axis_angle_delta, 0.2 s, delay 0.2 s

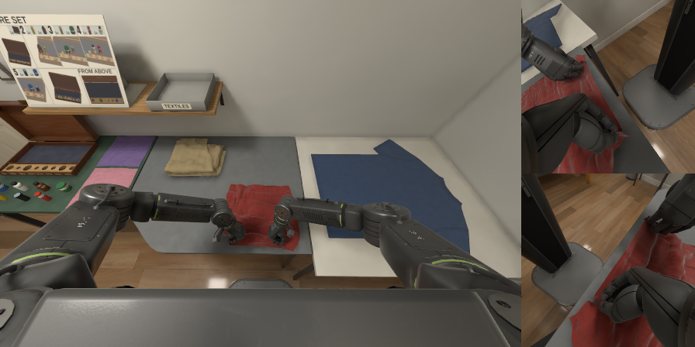R 319 -90 26, -29 -48 -83, -8 88 -48, 0, tips 14 37 102, 18 48 105, 4 47 105, -11 42 102, -23 44 92. L 317 119 47, -18 40 -90, 1 92 40, 0, tips 11 -30 104, 17 -40 105, 3 -39 105, -11 -38 102, -23 -40 91. Base. Head 0 54. Camera 126 1 796, 58 0 -81, 0 -100 0

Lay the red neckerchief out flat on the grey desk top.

right position: 0.0 -0.2 -0.2; rotation: -0.99 0.16 0.00 0.5; thumb: 0.1 1.5 -0.7; index: -0.1 -1.1 -0.4; middle: 0.0 -0.5 -0.3; little: 0.0 0.0 0.0
left position: -0.2 -0.4 -1.0; rotation: 0.97 0.20 -0.15 13.8; thumb: 0.4 -1.9 -0.8; index: -0.2 1.2 -0.6; middle: 0.1 0.6 -0.3; ring: 0.0 -0.1 0.0; little: -0.1 0.0 0.1
base: 0.0 0.0 0.0
